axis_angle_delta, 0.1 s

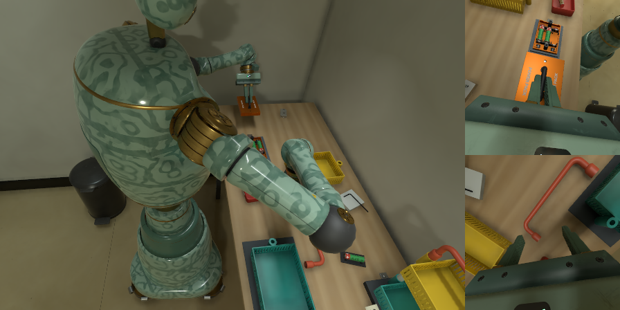R 357 -313 107, 13 -22 -97, -88 -47 -1, 76. L 511 212 126, -26 -60 -75, -91 41 -1, 9. Base. Camera -148 -610 861, 40 56 -73, 85 -53 7

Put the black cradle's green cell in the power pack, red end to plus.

right position: 2.2 -4.7 0.0; rotation: -0.09 0.14 -0.99 15.0
left position: 0.0 0.0 0.0; gripper: 0.0
base: 0.0 0.0 0.0
